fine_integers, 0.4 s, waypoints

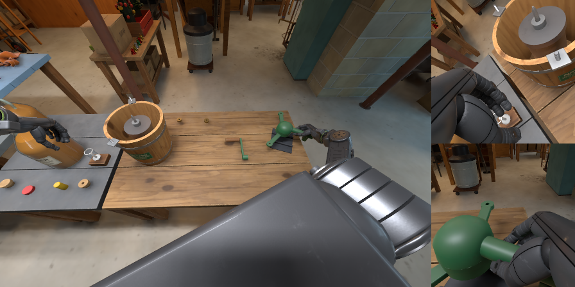R 355 -618 88, 49 48 -73, 70 -71 0, 1, tips 14 34 102, 15 56 105, 3 41 103, -11 46 102, -23 47 91. L 561 297 314, -22 8 -97, -88 42 23, 23, tips 13 -21 105, 18 -56 106, 4 -57 106, -11 -57 103, -23 -59 92. Base. Camera 118 -33 691, 50 -24 -83, -44 -90 0
35473,-61816,8783,-24870,-10239,-9809,148,1363,3427,10230,1457,5578,10478,286,4092,10316,-1063,4553,10217,-2264,4697,9133,56142,29722,31365,15949,-25217,-2769,2266,1261,-2145,10467,1765,-5642,10574,373,-5702,10591,-1055,-5743,10255,-2341,-5866,9162,0,0,0

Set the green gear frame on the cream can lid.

35417,-61850,11759,-24761,-10243,-10021,0,1556,6229,8529,1649,3181,9479,363,3592,10077,-1063,4624,10216,-2268,4489,9134,56099,29777,31352,15949,-25218,-2763,2262,1259,-2153,10467,1762,-5637,10575,317,-5684,10581,-1063,-5806,10265,-2365,-5847,9165,-5,4,3
